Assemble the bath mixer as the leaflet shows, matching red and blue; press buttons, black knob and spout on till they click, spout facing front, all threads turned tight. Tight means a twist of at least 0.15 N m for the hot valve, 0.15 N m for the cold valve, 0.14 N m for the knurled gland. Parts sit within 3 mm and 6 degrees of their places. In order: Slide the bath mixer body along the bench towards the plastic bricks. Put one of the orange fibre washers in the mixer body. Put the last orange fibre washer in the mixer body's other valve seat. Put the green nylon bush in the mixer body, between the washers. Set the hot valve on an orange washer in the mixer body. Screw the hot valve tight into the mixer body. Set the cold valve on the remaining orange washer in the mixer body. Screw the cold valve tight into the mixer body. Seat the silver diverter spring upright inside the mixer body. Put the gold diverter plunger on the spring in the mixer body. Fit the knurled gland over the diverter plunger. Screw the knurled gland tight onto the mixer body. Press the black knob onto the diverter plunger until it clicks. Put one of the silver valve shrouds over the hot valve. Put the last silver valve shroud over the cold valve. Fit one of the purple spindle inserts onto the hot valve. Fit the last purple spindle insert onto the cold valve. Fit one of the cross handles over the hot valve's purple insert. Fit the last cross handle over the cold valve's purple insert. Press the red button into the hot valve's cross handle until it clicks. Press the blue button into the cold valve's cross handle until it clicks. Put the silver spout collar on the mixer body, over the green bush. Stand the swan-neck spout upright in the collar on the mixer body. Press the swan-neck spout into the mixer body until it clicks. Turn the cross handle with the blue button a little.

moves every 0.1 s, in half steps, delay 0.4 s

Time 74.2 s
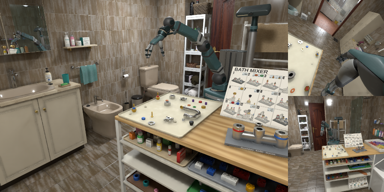C518 R518536581500600500411500454096t515488623i521606624m504606625e612527633

hold
R500498500
R500492500e500494500
R500486500e500484500
R500480500e502476500
R500474500e502472500
R500466500e500466500
R500458500e500460500
R500454500e498458500
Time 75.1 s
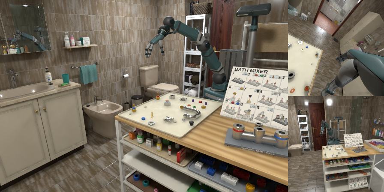C518 R518535581500600500411500454096t515488623i521606624m504606625e612526633

R500448500e494460497
R500446500e492462495
R500450500e494460497
R500456500e498458500
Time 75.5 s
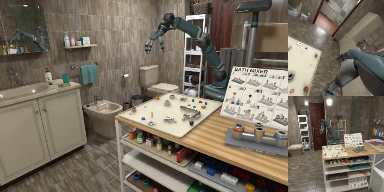C518 R518528581500600500411500454096t515488623i521606624m504606625e611519633

R500458500e502456500
R500458500e502456500
R500456500e500458500
R500456500e498458500
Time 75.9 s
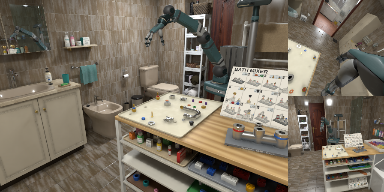C518 R518517581500600500411500454096t515488623i521606624m504606625e610511632

R500458500e500456500
R500456500e500458500
R500456500e500456500
R500458500e502454502
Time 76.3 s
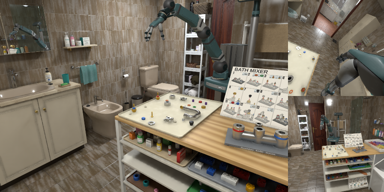C518 R518508581500600500411500454096t515488623i521606624m504606625e610502632

R500456502e500456500
R500456502e500458500
R500458500e500458500
R500458500e502456500
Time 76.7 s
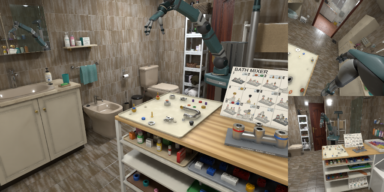C518 R518499581500600500411500454096t515488623i521606624m504606625e610493632

R500458500e502456500
R500456500e498458500
R500456500e498458500
R500458500e500456500
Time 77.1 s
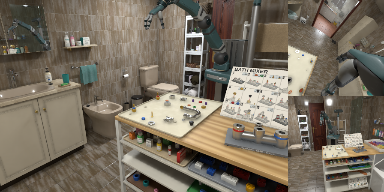C518 R518490581500600500411500454096t515488623i521606624m504606625e610484632

R500460500e502456502
R500460500e502456500
R500456500e498458500
R500458500e500456500
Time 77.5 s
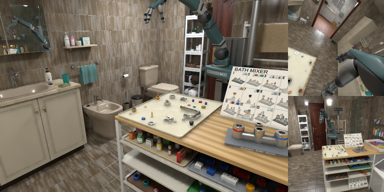C518 R518481581500600500411500454096t515488623i521606624m504606625e610475632

R500456500e500456500
R500456500e500456500
R500456500e500456500
R500458500e500456500
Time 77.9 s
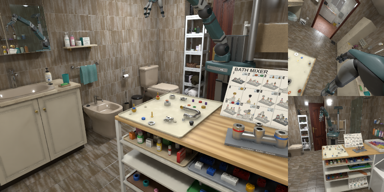C518 R518472581500600500411500454096t515488623i521606624m504606625e610466632

R500458500e500456500
R500456502e500458500
R500456502e498458500
R500456500e500458500
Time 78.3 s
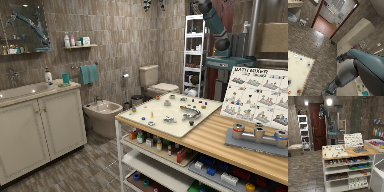C518 R518463581500600500411500454096t515488623i521606624m504606625e610457632

R500458500e500456500
R500458500e502456500
R500458500e500458500
R500458500e500458500
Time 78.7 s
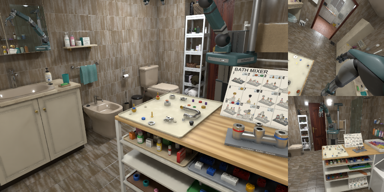C518 R518454581500600500411500454096t515488623i521606624m504606625e610448632

R500464500e504454502
R500470500e510450505
R500476500e508460505
R500482500e504476502
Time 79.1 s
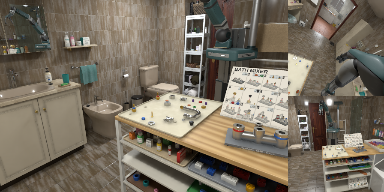C518 R518446581500600500411500454096t515488623i521606624m504606625e610439632

Re500492500
R500496500
hold
hold
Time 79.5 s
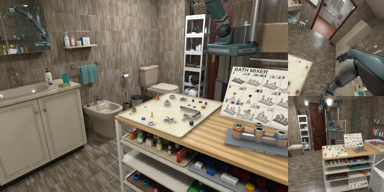C518 R518439581500600500411500454096t515488623i521606624m504606625e612430633

hold
R511524507
R524550516
R542574526
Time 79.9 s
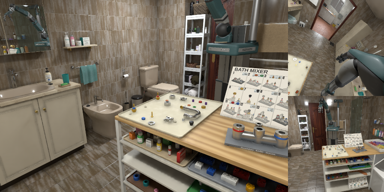C518 R518438581500600500411500454096t515488623i521606624m504606625e612429633

R549588529
R549600529500502500500
R547602531
R549600531
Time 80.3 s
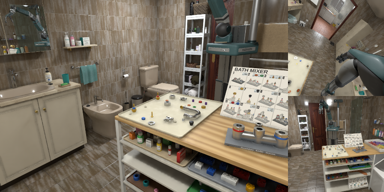C518 R521445583500600500411500454096t515488623i521606624m504606625e618424636

R551600531
R551600531
R549600531
R547600531500502498500
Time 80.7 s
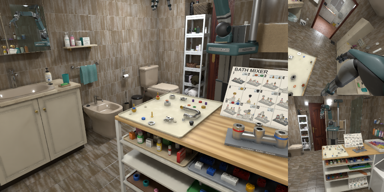C518 R532466589500600500411499455096t515488623i521606624m504606625e634417644

R547598531
R549600531
R549598531
R547600529500502500500
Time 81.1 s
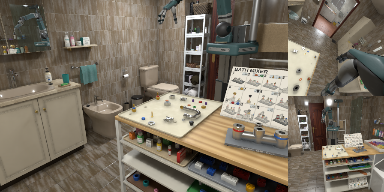C518 R542486595499600500411499455096t515488623i521606624m504606625e643414649

R545600529
R544604526
R540606524
R534608521
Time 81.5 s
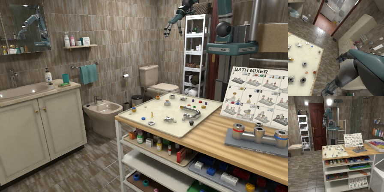C518 R552507601500600500410500456096t515488623i521606624m504606625e647414651

R528610519
R523612514500502500500
R517612512
R511610507
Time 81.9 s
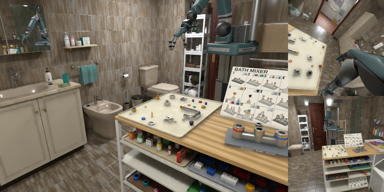C518 R561529606500600500410500457096t515488623i521606624m504606625e644414650

R508606505
R504582502500500500500
R502554500
R502524500
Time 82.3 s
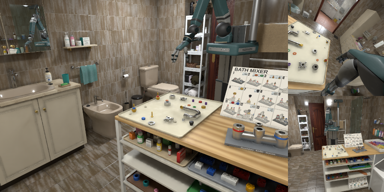C518 R566552609500600500409500458096t515488623i521606624m504606625e627419642

hold
hold
hold
hold
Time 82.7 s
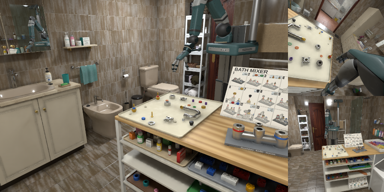C518 R566568609500600500409500458096t515488623i521606624m504606625e611429635

B500500496
B500500490
B500500481
B500500474
R498500502 B500500466
B500500459
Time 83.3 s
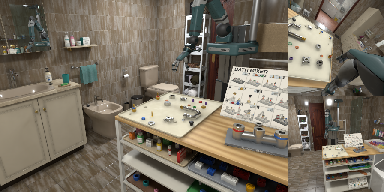C518 R566568610500600500409500458096t515488623i521606624m504606625e610430634

B500500452
B500500446
R500500502 B500500440
B500500435
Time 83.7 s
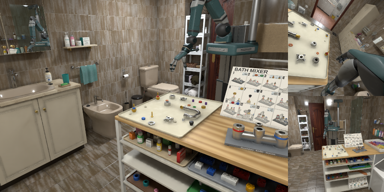C518 R563568617500600500407500464096t515488623i521606624m504606625e608429638

B500500430
B500500425
B500500421
B500500418
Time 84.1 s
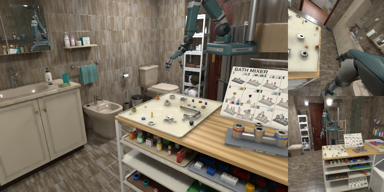C518 R557568634500600500402500479096t515488623i521606624m504606625e605430648

R500500502 B500500416
B500500414
B500500412
B500500412
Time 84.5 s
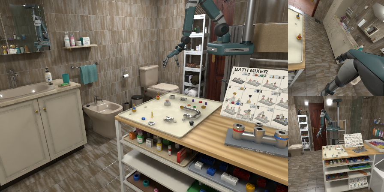C518 R554568658500600500400500500096t515488623i521606624m504606625e604430662

B500500412
B500500413
B500500414
B500500417
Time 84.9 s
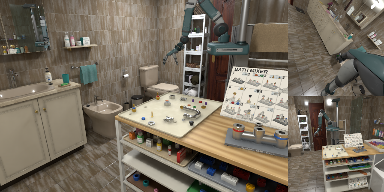C518 R556568687500600500403500525096t515488623i521606624m504606625e605430678

B500500420
B500500424
B500500428
B500500433
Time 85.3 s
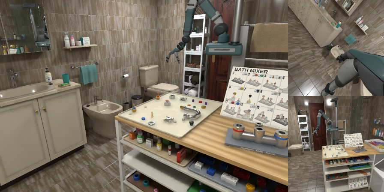C518 R566568714500600500412500548096t515488623i521606624m504606625e611430693

B500500438
R500500500 B500500444
B500500451
R500500498 B500500457
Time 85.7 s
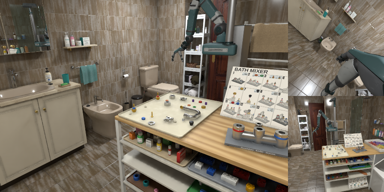C518 R580568736500600500425500567096t515488623i521606624m504606625e620430705

B500500464
B500500471
B500500480
B500500487
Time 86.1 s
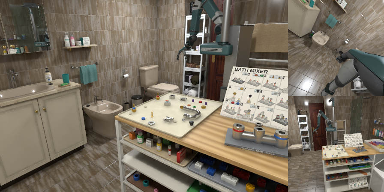C518 R593568749500600500437500578096t515488623i521606624m504606625e627430713

R498500500
B503500501
B507500507
B513500512
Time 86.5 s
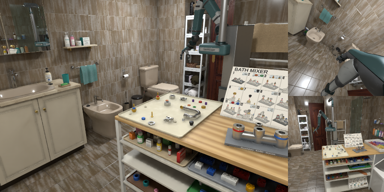C518 R601568755500600500444500583096t515488623i521606624m504606625e632430716

B518500517
B524501522
B529501527
R498500500 B534501530
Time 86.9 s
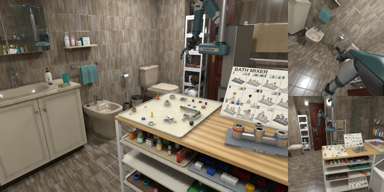C518 R601568756500600500445500583096t515488623i521606624m504606625e631430717

B538501533
B543502538
B548502543
B552502546
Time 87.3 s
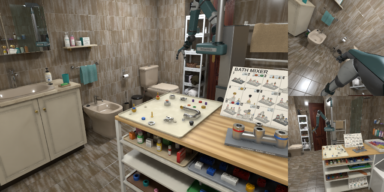C518 R590568759500600500440500580096t515488623i521606624m504606625e622430722

B556502549
B560503553
B563503556
B566504558
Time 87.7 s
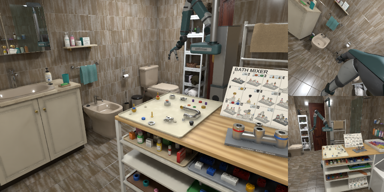C518 R569568764500600500431500573096t515488623i521606624m504606625e605430730

B569504561
B572504563
R498500498 B574504564
B575505566
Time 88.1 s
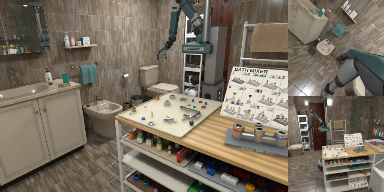C518 R539568766500600500421500561096t515488623i521606624m504606625e580430739

B576505568
B577505568
B578505568
B578505569
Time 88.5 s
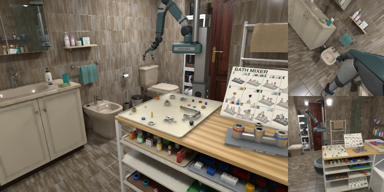C518 R503568764500600500411500546096t515488623i521606624m504606625e548430744

B578505568
B577505568
B577505567
B575505566
